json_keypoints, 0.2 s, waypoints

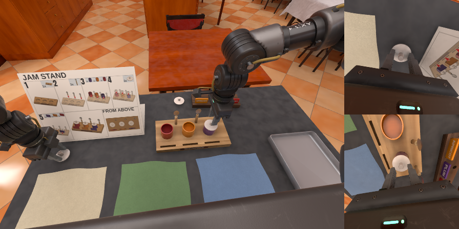R 438 -214 117, 0 0 -100, 100 -3 0, 32. L 405 420 24, 0 -4 -100, 100 -3 1, 35. Base. Head -7 53. Camera 124 -9 584, 60 -7 -80, -12 -99 0
{"right": {"points": [437.4, -214.2, 237.0, 411.7, -213.5, 116.9, 463.7, -214.9, 117.1]}, "left": {"points": [404.4, 424.1, 143.9, 432.6, 418.9, 24.1, 377.1, 420.3, 23.8]}, "base": [0.0, 0.0, 0.000], "head": [-0.121, 0.919]}

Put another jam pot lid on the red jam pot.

{"right": {"points": [445.9, -211.6, 267.4, 419.9, -210.9, 147.4, 471.9, -212.2, 147.4]}, "left": {"points": [404.2, 424.4, 143.8, 432.4, 419.1, 24.0, 377.0, 420.6, 23.7]}, "base": [0.1, 0.0, 0.000]}
